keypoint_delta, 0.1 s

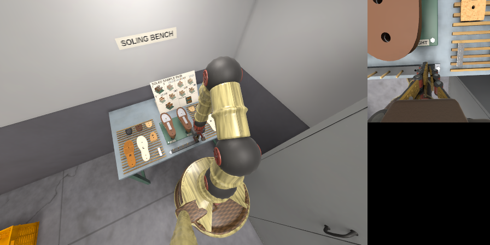R 103 920 414, 0 100 0, 91 0 41, 4. Base. Camera 955, 0 85 53, 100 0 0

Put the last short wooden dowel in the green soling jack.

R500495500503501502495501498 B500500500
